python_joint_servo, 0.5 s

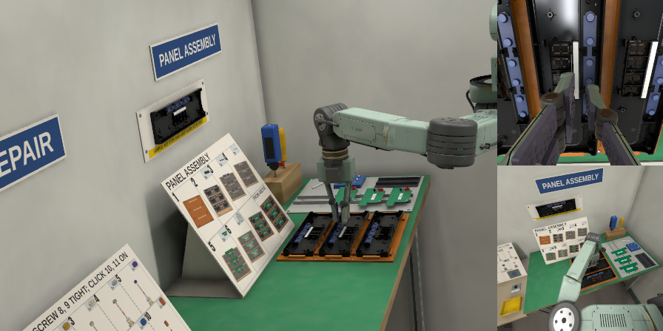R joints -89 97 84 123 81 90 49, 587 183 51, 2 0 -100, 99 12 2, 11. Torso joints 601. Base. Camera -59 1842 694, 45 -85 -27, -89 -43 -13
arm.servo_j([-1.557, 1.699, 1.467, 2.143, 1.413, 1.573, 0.858])
arm.gripper.move(0.011)
torso.move(0.601)
base.move(0.000, 0.000, 0.000)

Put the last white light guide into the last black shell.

arm.servo_j([-1.228, 1.729, 1.486, 2.068, 1.397, 1.557, 0.726])
